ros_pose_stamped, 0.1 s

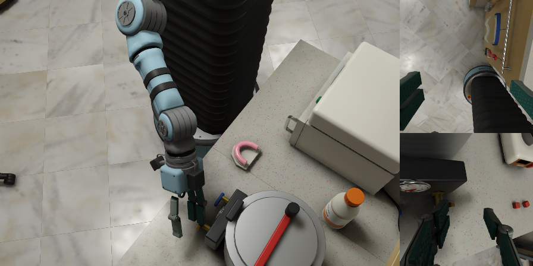R 421 -658 68, 44 -47 -77, -13 -88 46, 53. L 552 213 198, 0 0 -100, 0 -100 0, 120. Camera 588 -839 950, -28 38 -88, 80 60 0
right_pose: {position: {x: 0.4210, y: -0.6579, z: 0.0677}, orientation: {x: 0.940, y: -0.009, z: 0.236, w: 0.246}}
right_gripper: {position: 0.0527}
left_pose: {position: {x: 0.5521, y: 0.2129, z: 0.1984}, orientation: {x: 1.000, y: 0.000, z: 0.000, w: 0.000}}
left_gripper: {position: 0.1200}

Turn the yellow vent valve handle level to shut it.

right_pose: {position: {x: 0.4205, y: -0.6703, z: 0.0663}, orientation: {x: 0.940, y: -0.011, z: 0.236, w: 0.248}}
right_gripper: {position: 0.0523}
left_pose: {position: {x: 0.5522, y: 0.2115, z: 0.1986}, orientation: {x: 1.000, y: 0.000, z: 0.000, w: 0.000}}
